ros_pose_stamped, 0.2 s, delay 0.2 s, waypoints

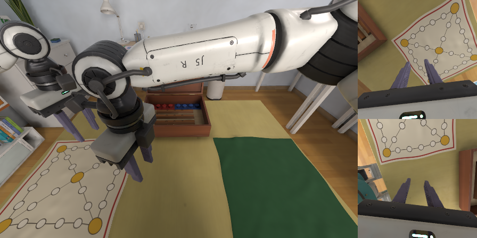R 331 94 103, 1 0 -100, 94 -33 1, 44. L 449 295 113, 0 0 -100, -91 41 0, 45. Base. Head 0 42. Camera 154 0 432, 74 0 -67, 0 -100 0
right_pose: {position: {x: 0.3314, y: 0.0939, z: 0.1027}, orientation: {x: 0.815, y: 0.580, z: 0.003, w: 0.002}}
right_gripper: {position: 0.0442}
left_pose: {position: {x: 0.4490, y: 0.2949, z: 0.1127}, orientation: {x: -0.543, y: 0.839, z: -0.001, w: 0.001}}
left_gripper: {position: 0.0452}
base: {forward: 0.0000, left: 0.0000, turn_left: 0.000}
head: {pan: -0.001, tilt: 0.731}

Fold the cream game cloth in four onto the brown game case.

right_pose: {position: {x: 0.3323, y: 0.0934, z: 0.1028}, orientation: {x: 0.813, y: 0.582, z: 0.002, w: -0.002}}
left_pose: {position: {x: 0.4492, y: 0.2947, z: 0.1127}, orientation: {x: -0.545, y: 0.839, z: -0.001, w: 0.001}}
base: {forward: -0.0027, left: 0.0000, turn_left: 0.020}
head: {pan: 0.000, tilt: 0.724}
